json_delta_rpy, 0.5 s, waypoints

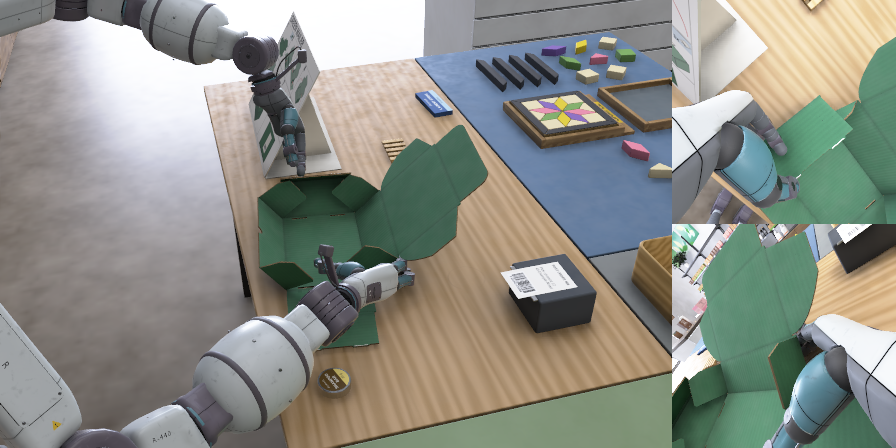R 754 -94 40, 13 93 -35, 96 -21 -18, 119, tips 21 -24 146, 30 140 147, 6 140 149. L 727 184 127, -16 -81 -57, -39 -47 79, 20, tips 22 -30 153, 22 -86 155, 9 -54 93. Base. Camera 302 -1141 941, 29 76 -58, 92 -38 -4

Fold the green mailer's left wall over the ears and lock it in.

{"right": {"position": {"x": -0.6, "y": 0.2, "z": -2.0}, "rotation": {"roll": 0.0, "pitch": 0.2, "yaw": 0.0}, "thumb": {"thumb_x": -0.5, "thumb_y": 0.0, "thumb_z": -0.1}, "index": {"index_x": 0.2, "index_y": -0.4, "index_z": 0.3}, "middle": {"middle_x": -0.6, "middle_y": 0.0, "middle_z": 0.0}}, "left": {"position": {"x": 10.8, "y": 17.5, "z": -48.4}, "rotation": {"roll": -2.9, "pitch": 3.0, "yaw": 15.2}, "thumb": {"thumb_x": 0.1, "thumb_y": 0.8, "thumb_z": -0.1}, "index": {"index_x": -0.6, "index_y": -1.4, "index_z": -0.1}, "middle": {"middle_x": 0.0, "middle_y": -0.1, "middle_z": 0.2}}}
